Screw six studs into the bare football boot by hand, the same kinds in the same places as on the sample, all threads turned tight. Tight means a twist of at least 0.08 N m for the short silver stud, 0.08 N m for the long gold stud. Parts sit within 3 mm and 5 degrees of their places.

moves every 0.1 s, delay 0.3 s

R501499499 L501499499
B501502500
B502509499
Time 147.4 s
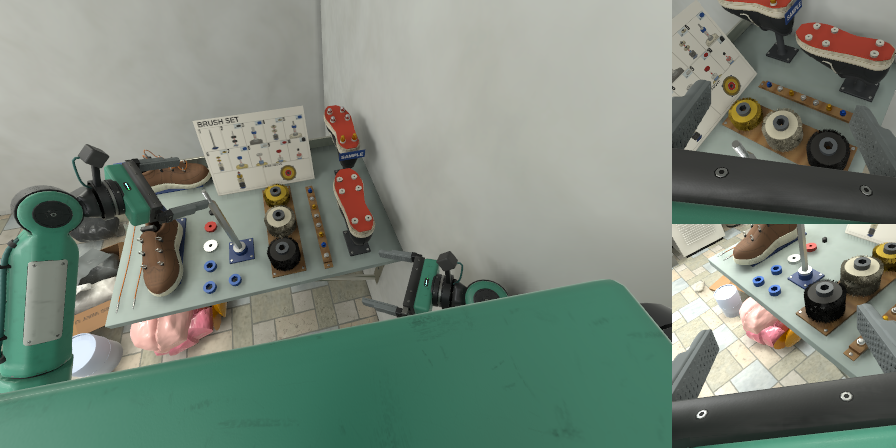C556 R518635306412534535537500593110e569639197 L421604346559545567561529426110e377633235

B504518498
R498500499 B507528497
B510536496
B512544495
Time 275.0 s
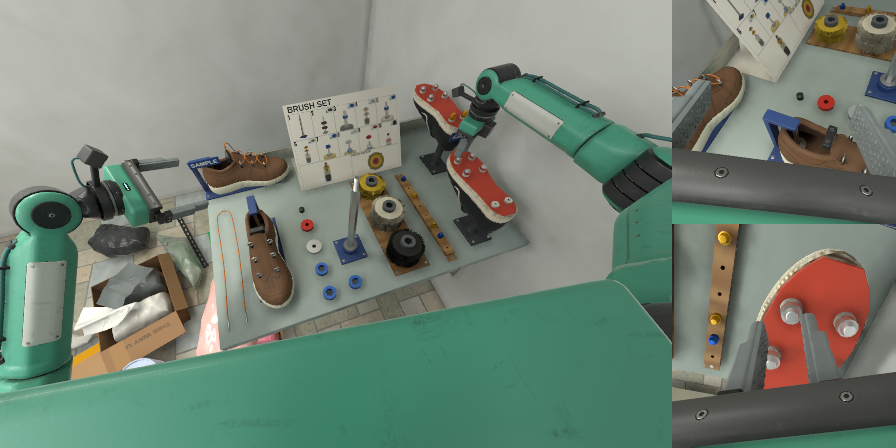C556 R591637406500600500559500581027e626576319 L421604346559545567561529426110e377633234

R463506489500455500500
R472513493500455500500
R483525498500465500500
R492537502500482500500
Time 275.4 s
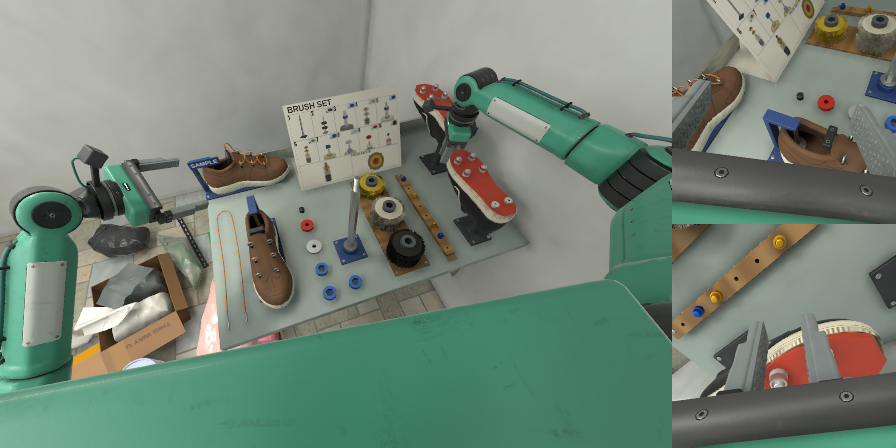C556 R575638401500600500498500600027e624576321 L421604346559545567561529426110e377633234

R498547504500495500500
R499551504e484520505
R499551503e482519506
R498546503
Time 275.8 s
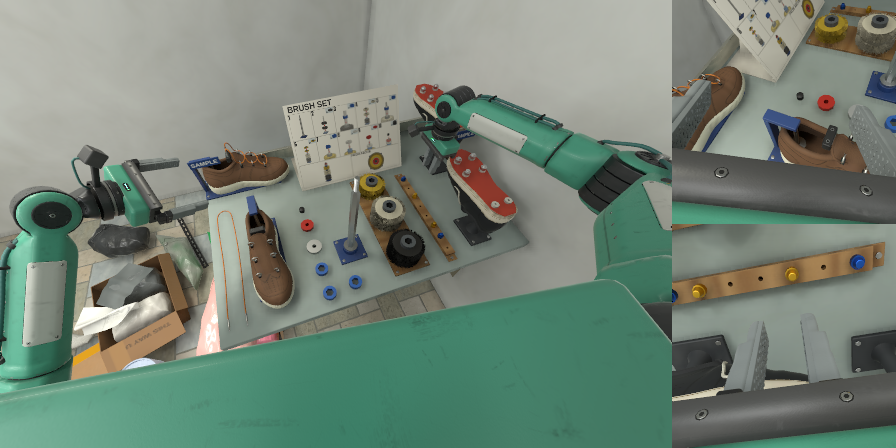C556 R571653402500600500466500594027e619583323 L421604346559545567561529426110e377633234

R499537503
R500526502
R500514501
hold
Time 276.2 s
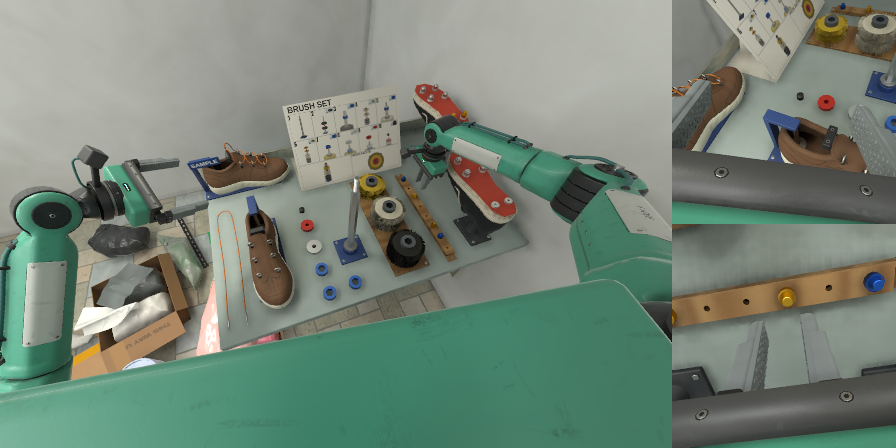C556 R570673403500600500466500594027e613590324 L421604346559545567561529426110e377633234

hold
hold
hold
R500508500
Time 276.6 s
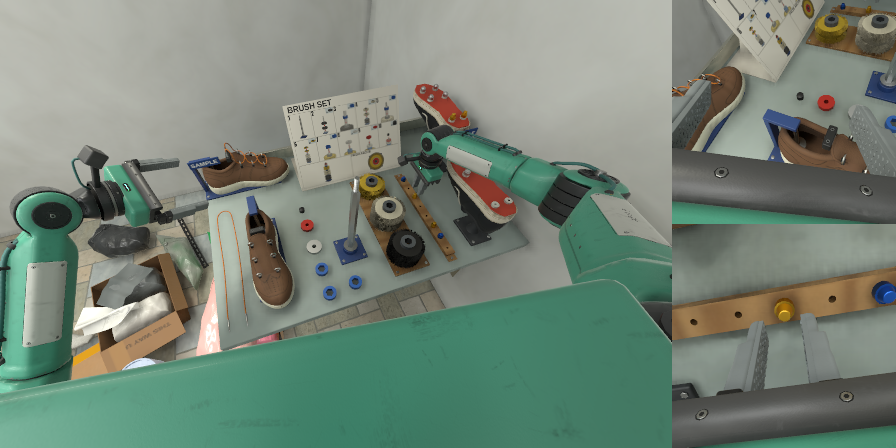C556 R570677404500600500466500594027e611592324 L421604346559545567561529426110e377633234

R500518500
R500521499
R500517499
R500511499
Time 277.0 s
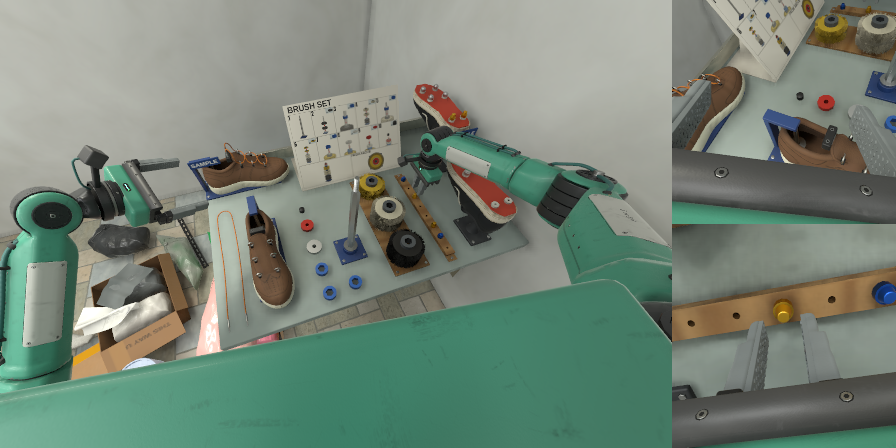C556 R570681404500600500466500594027e609594325 L421604346559545567561529426110e377633234

R500506498
R500502498
R500501499500500500473
hold
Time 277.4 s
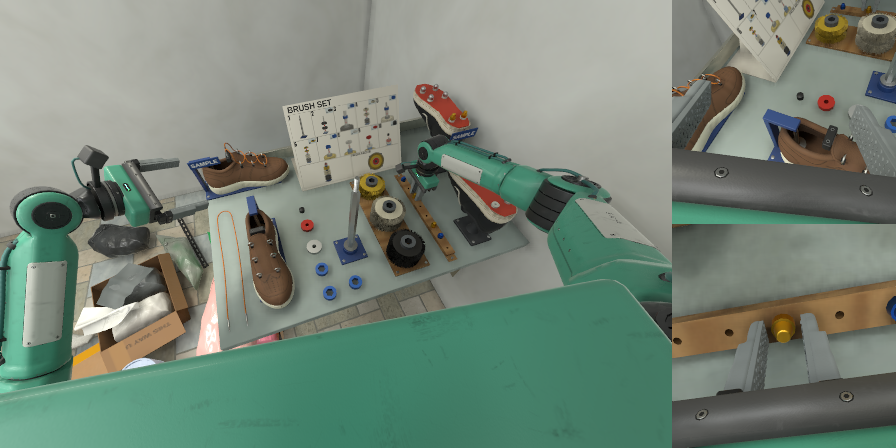C556 R570686404500600500466500594027e607597324 L421604346559545567561529426110e377633234

hold
hold
hold
hold
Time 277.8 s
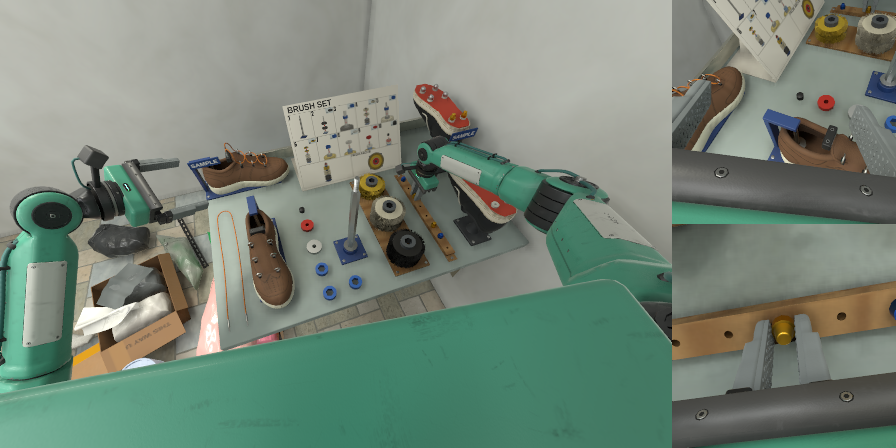C556 R570687404500600500466500594017e607597325 L421604346559545567561529426110e377633234

R500494499
R500488499
R500477499
R500467497e512484501
R502458494
R504454488
R507451479
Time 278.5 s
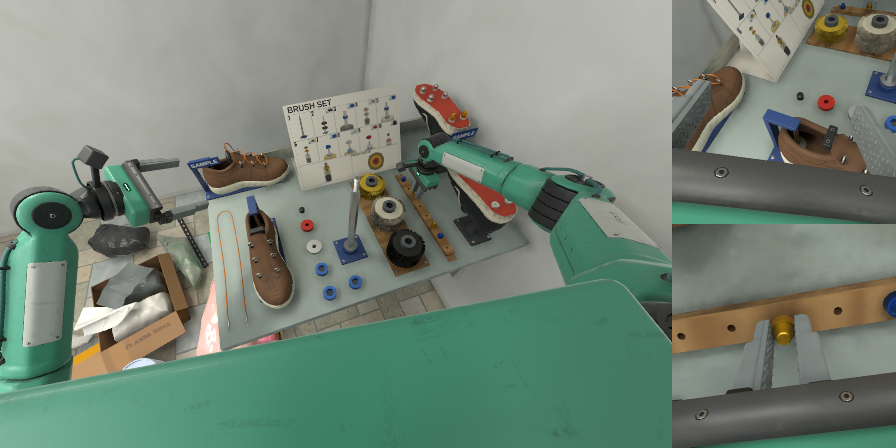C556 R570680404500600500466500594017e611593324 L421604346560545567561529426110e377633234

R509451471
R512451466e533476481
R513452463499496500500
R514456463499476500500
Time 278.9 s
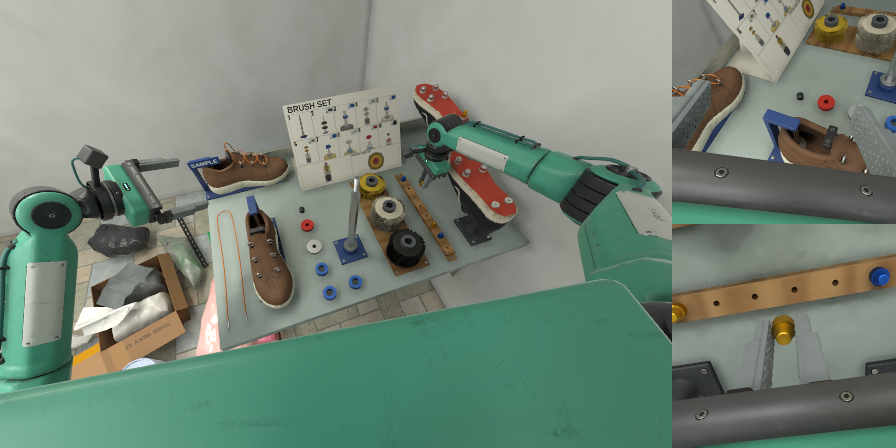C556 R572661398500600501466499594017e623584319 L421604346560545567561529426110e377633234

R515461464499455500500
R518471464500444499500
R520481465500441499500
R523491466499441499500e522484471
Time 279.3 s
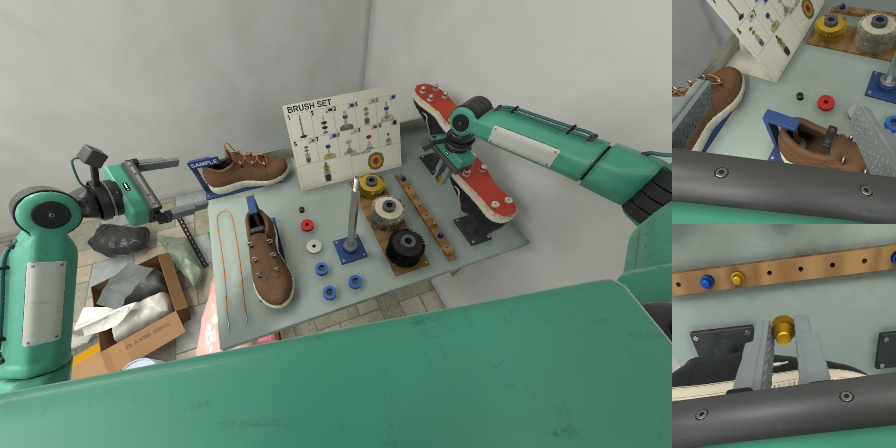C556 R578642384500600501446499584017e637574308 L421604346560545567561529426110e377633234

R524497468499441499500e519483473
R525499470500441499500
R524499473500442499500
R522499479500442499500
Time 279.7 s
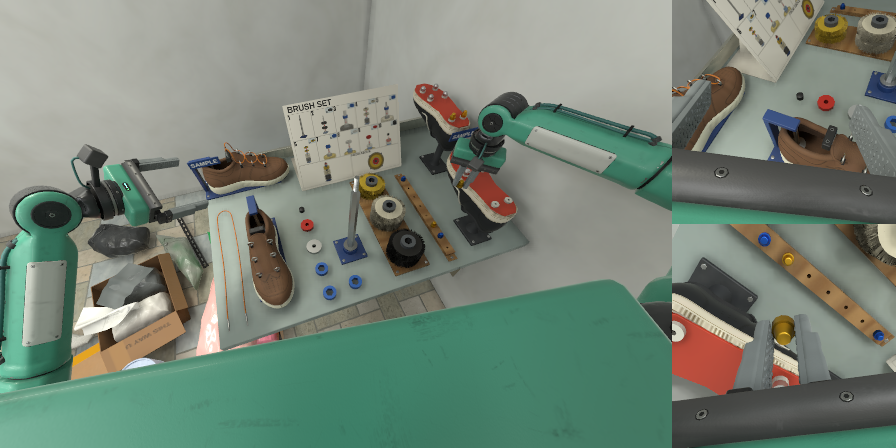C556 R587636370500600500401500516017e647567296 L421604346560545567561529426110e377633234

R518499488500441499500
R515499496500441499500
R514499501499441499500
R513499503500441499500
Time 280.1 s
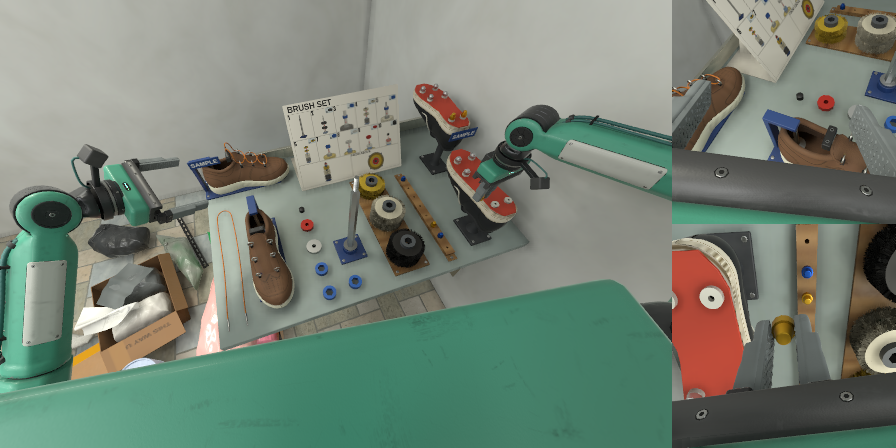C556 R597636360500600501422500437017e652562286 L421604346560545567561529426110e377633234

R513499504501441499500
R513499504501442499500
R512499504500442499500
R512499503500441499500e500497501
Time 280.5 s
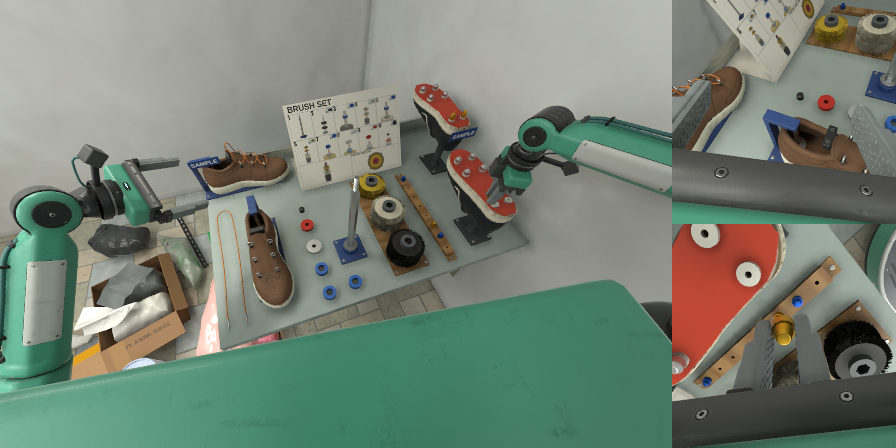C556 R602636361500600500496500400017e653562283 L421604346559545567561529426110e377633234

R512499503501441499500e500497500
R511499503501441499500e500499500
R508500502500441499500e500499501
R506501501500441499500
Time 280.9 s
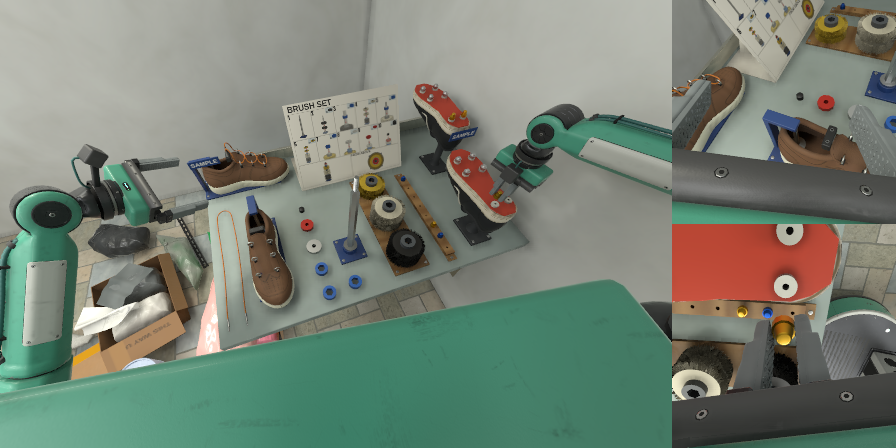C556 R608636363500600500572500430017e653561283 L421604346559545567561529426110e377633234

R504501501501445499500
R502501499500465499500
R500500499500486500500
hold
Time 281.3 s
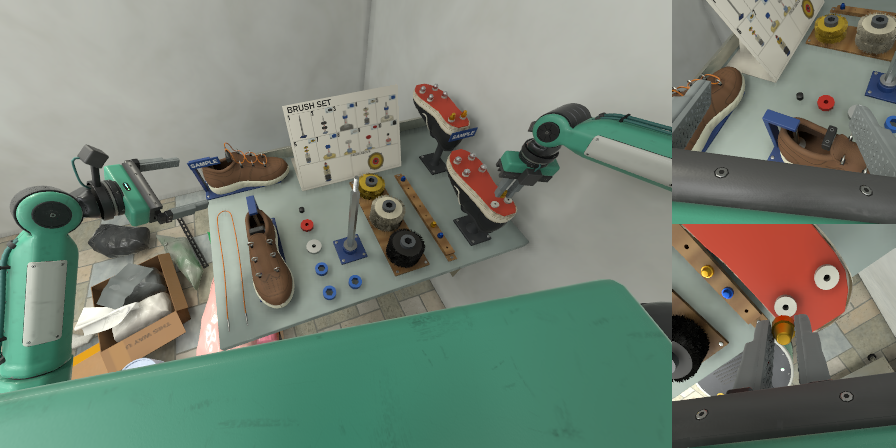C556 R611637364500600500600500507017e653561283 L421604346559545567561529426110e377633234

hold
hold
hold
R499498498
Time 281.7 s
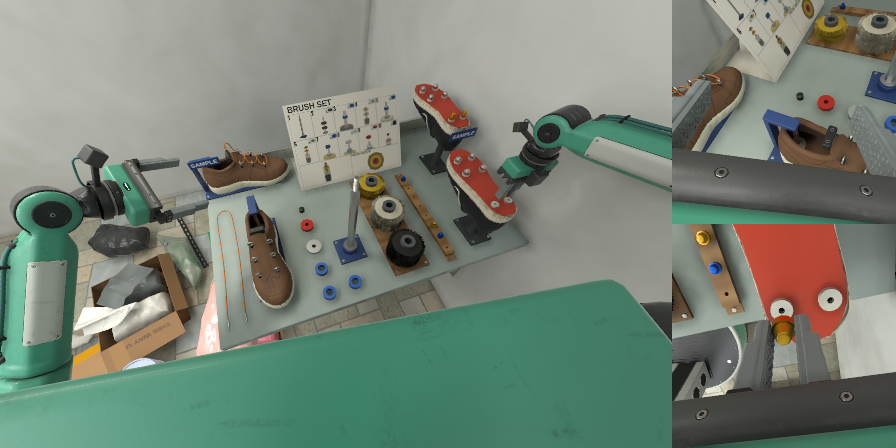C556 R611637365500600500596500528017e653561283 L421604346559545567561529426110e377633234

hold
hold
R499499499
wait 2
R499505498
R498511498
R498513498
R499511499
R500508499
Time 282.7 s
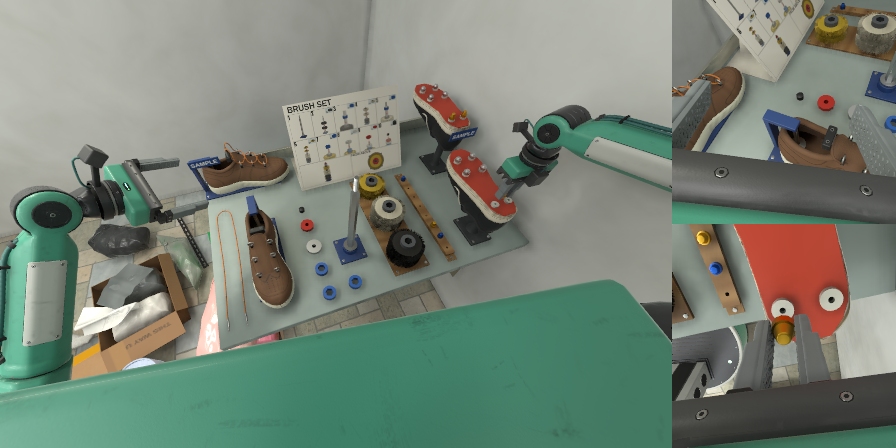C556 R611639364500600500596500528017e653561283 L421604346559545567561529426110e377633234

R499505499
R499503499
R499502499
R500501499
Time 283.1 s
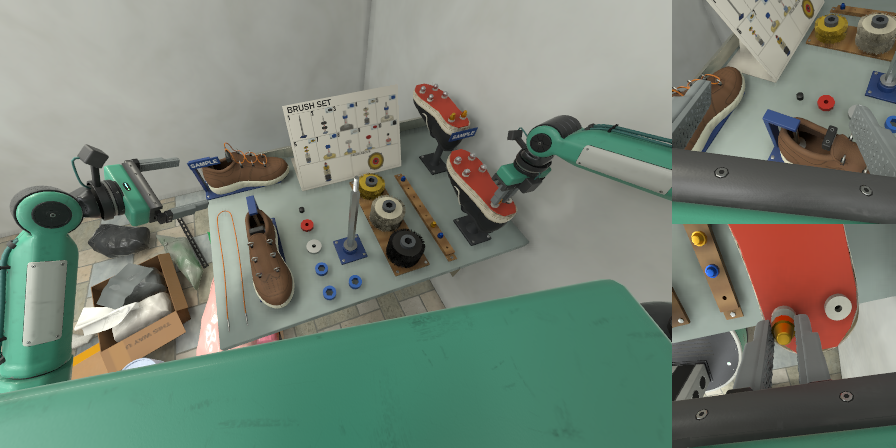C556 R611643364500600500596500528017e653562284 L421604346559545567561529426110e377633234

hold
hold
hold
R499499499500524500500
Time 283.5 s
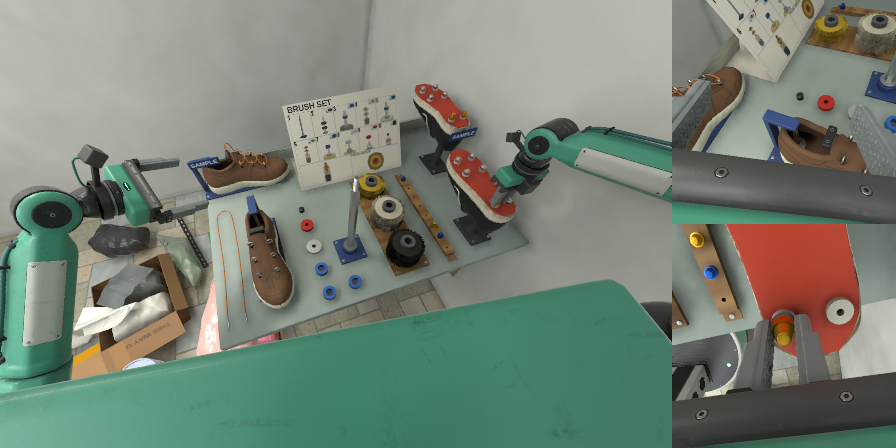C556 R611645364500600500596500528017e652563284 L421604346559545567561529426110e377633234

R499499499500549500500
R499500499500561501500
R499500499500562501500
R499500498500563501500
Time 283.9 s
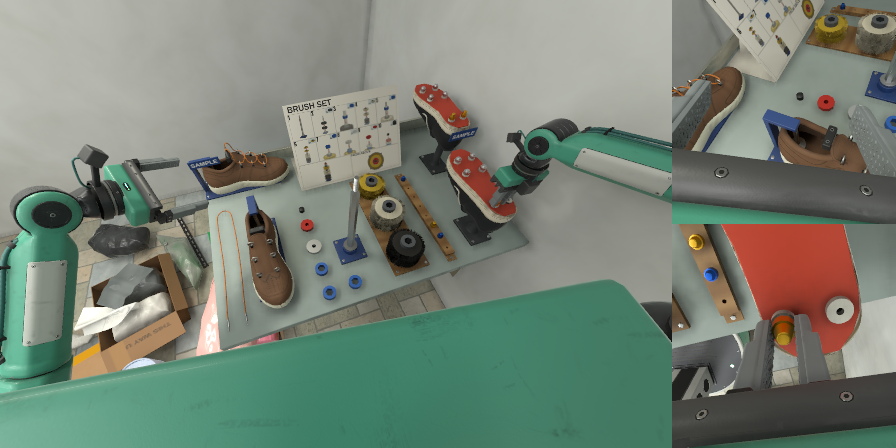C556 R611645364500600500600500506017e652563284 L421604346559545567561529426110e377633234

R499500498500563501500
R499500498500562501500e500498501
R499499498501562501500
R499499498501562501500
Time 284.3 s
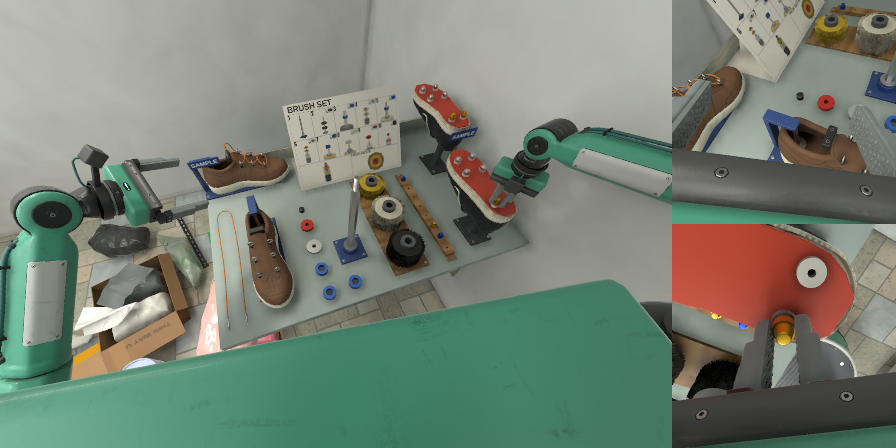C556 R611645364500600500567500426017e652564284 L421604346559545567561529426110e377633234

R499500498500562501500
R499499498500562501500
R499499498500563501500
R499499498500563501500
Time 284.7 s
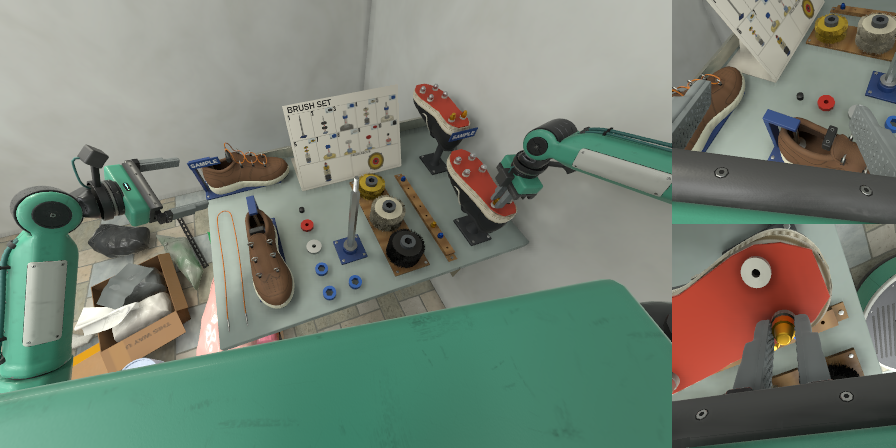C556 R611645364500600500485500401017e652563284 L421604346559545567561529426110e377633234

R499499498500562501500
R499499498500562501500
R499499498500562501500e499499503
R499499498500563501500
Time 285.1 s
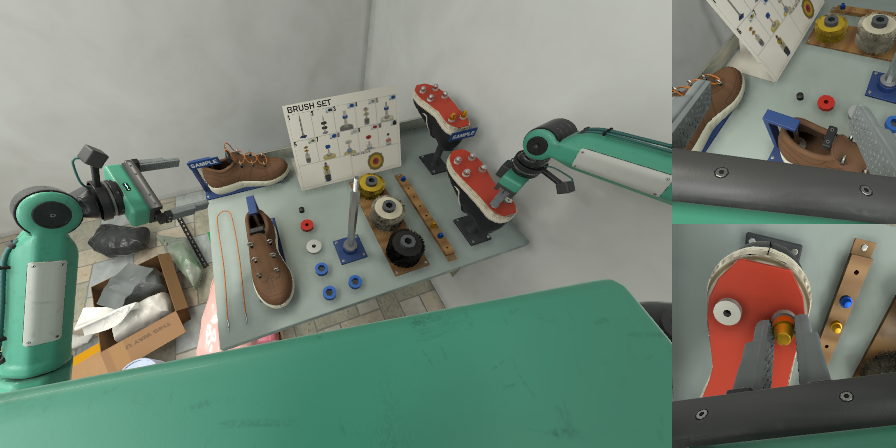C556 R611645364500600500413500451017e652564284 L421604346559545567561529426110e377633234

R499499498501563501500
R499499498501562501500
R499499499500562502500
R499498499500562502500
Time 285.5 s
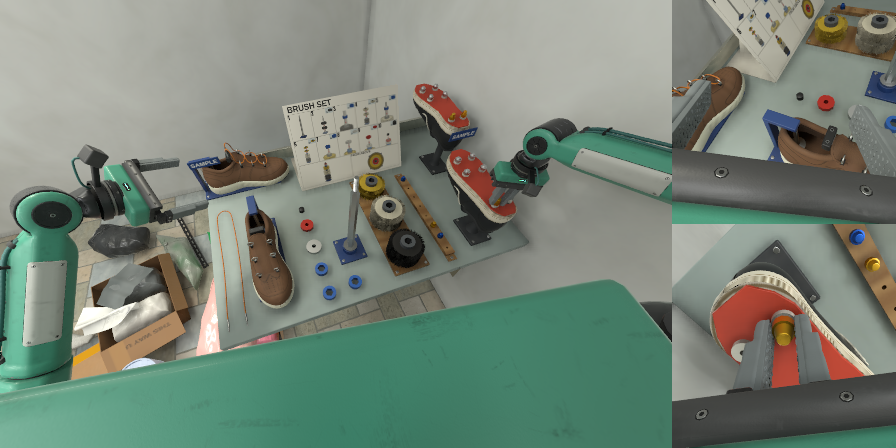C556 R611645364501600500407501537017e652564284 L421604346559545567561529426110e377633234

R499498499501562501500
R499497499501562501500
R499496499501562501500e500497501
R499495499501563501500
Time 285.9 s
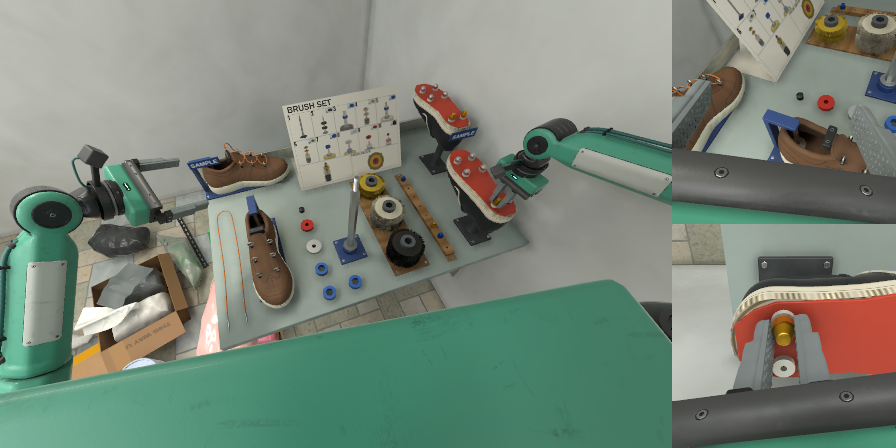C556 R611645364500600499471501596017e652564284 L421604346559545567561529426110e377633234

R499495499501559501500
R499495499501537500500
R499495499501514500500
hold
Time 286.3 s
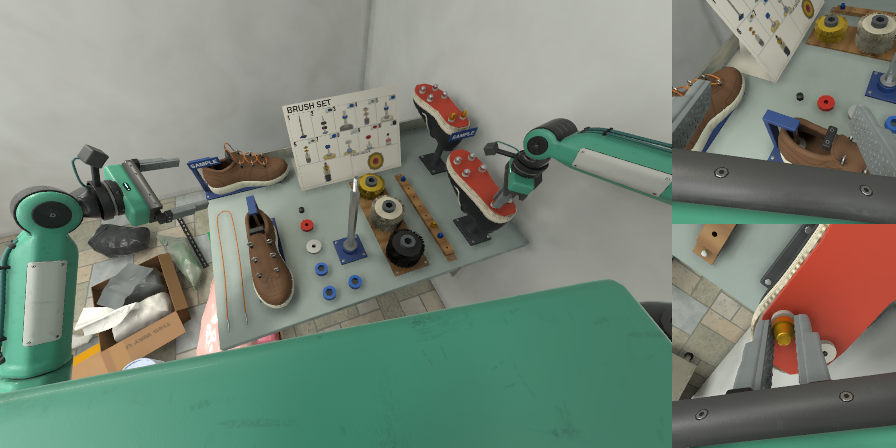C556 R611645364500600499556501583017e652564284 L421604346559545567561529426110e377633234

hold
R499495499500500499510
hold
R499496499501500500500
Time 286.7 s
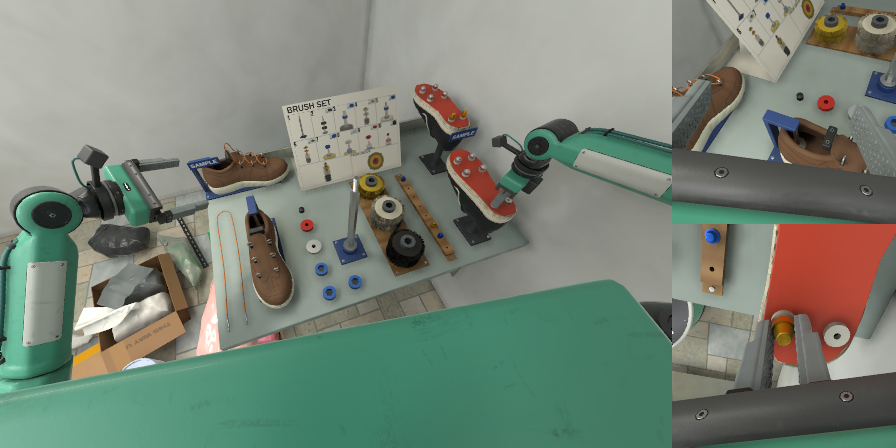C556 R611645364500600500573500568017e652564283 L421604346559545567561529426110e376633234

R500500498
R500501498500496500500
R500502498500475499500
R499503499500453499500
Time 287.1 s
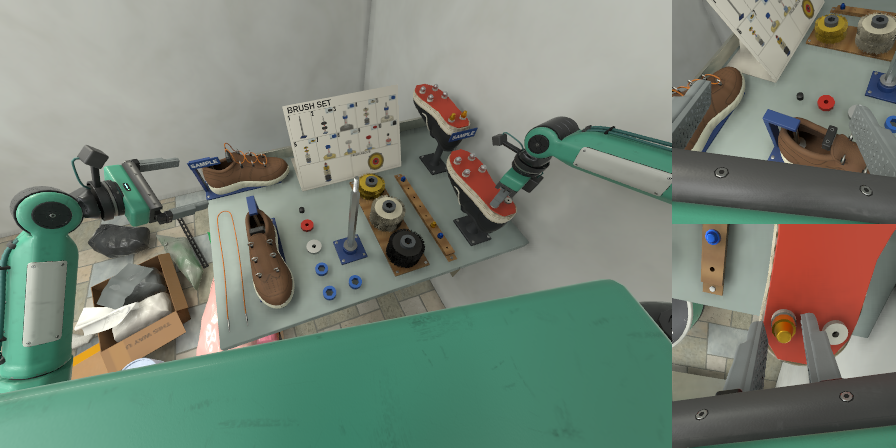C556 R611644365500600500573500568027e653564284 L421604346559545567561529426110e377633234

R498501499500441499500
R499499499500438499500
R499499498500437499500
R500499498500438499500
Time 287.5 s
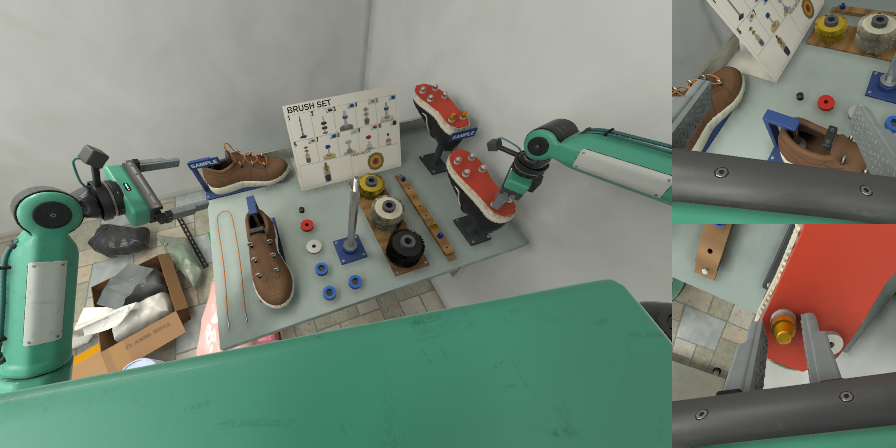C556 R611645364500600500537500593027e652564284 L421604346559545567561529426110e377633234

R499499499500438499500e499499503
R499499499500438499500
R499498499500438499500
R500499498499437499500
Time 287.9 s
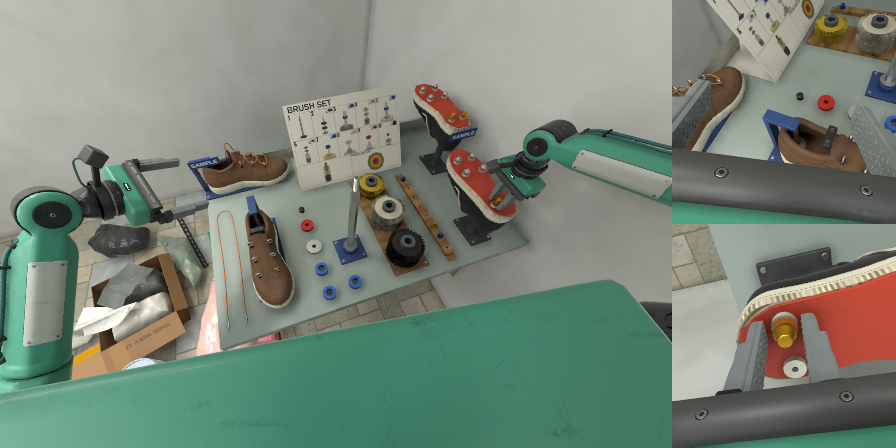C556 R611645364500600501450500587027e652564284 L421604346559545567561529426110e377633234

R500499499500437499500
R499499499500438499500
R499498499500438499500
R499498499500438499500e499499503
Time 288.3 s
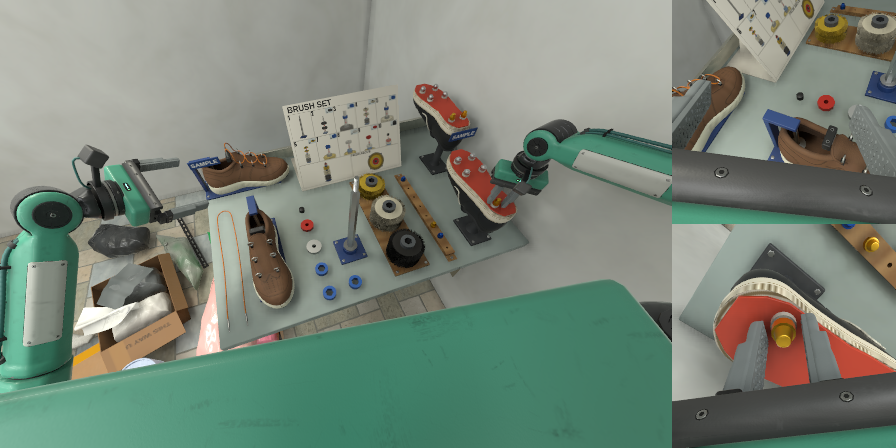C556 R611645364500600500401500514027e652564284 L421604346559545567561529426110e377633234

R500499499500438499500
R500499499500438499500
R500499498500437499500
R499499499500437499500
